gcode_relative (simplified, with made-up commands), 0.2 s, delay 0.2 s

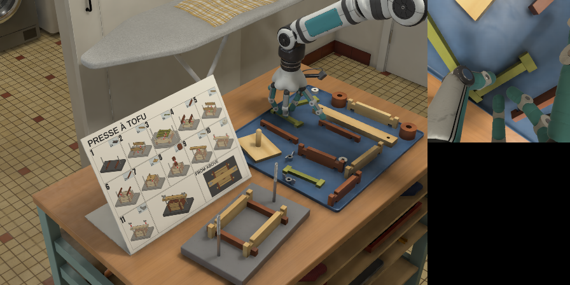R 752 -128 38, 0 0 -100, 27 96 0, 24, tips 0 -20 146, 113 -37 129, 12 16 146, -12 16 147, -112 -37 129. Base. Camera 15 1333 1086, 46 -67 -59, -82 -57 -1

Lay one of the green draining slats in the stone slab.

G91 G1 X0.1 Y-0.1 Z-8.6 A0.0 B0.0 C0.0 S24.2
